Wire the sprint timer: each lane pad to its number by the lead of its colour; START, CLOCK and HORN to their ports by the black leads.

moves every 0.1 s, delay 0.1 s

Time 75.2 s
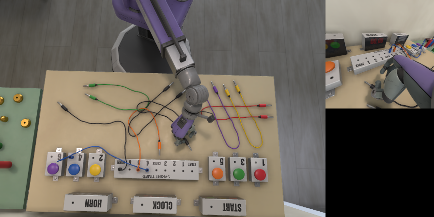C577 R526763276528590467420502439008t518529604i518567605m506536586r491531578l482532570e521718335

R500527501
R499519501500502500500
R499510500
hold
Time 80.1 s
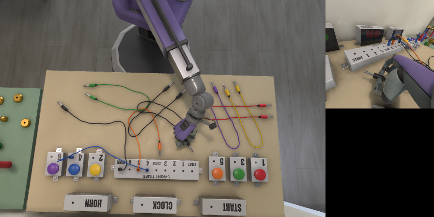C577 R527773274521591464414500448000t517536605i520557604m507532575r492528568l483530558e527727331

hold
R501498500500499500500m500501498r500500497
R506493502501498503500
R513486503503496507500
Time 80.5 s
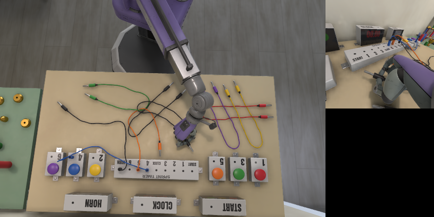C577 R527773274521591464415500448000t518536605i520558604m507532571r492528565l483531556e527727331

R523480506505493511500
R533476507507491515500
R545474510508489518500
R554475512509487521500t502516487i502486491r500501498
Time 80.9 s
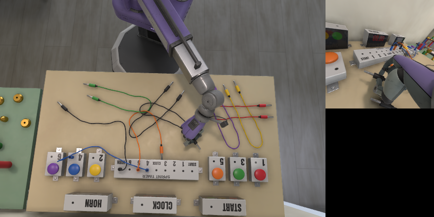C577 R535767276511595471420491441000t518536605i520558604m507532570r492528565l483531556e536722331

R561476514510486522500t503519485i503483489
R562478513510486523500t504521482i504481486
R557480509510486523500t504524480i505479484
R547482504511485524500t504526476i506477481
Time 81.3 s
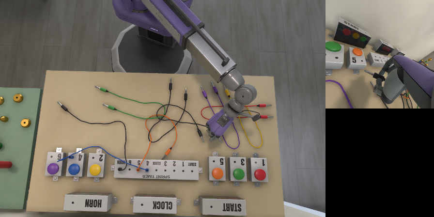C577 R557757281486598483437478426000t518536605i519557603m507532570r492529564l483531556e562715332

R525485493511486524500t504528474i507476479
R503488481511486524500i506476479
R480491468511486523500
R464494461511485523500
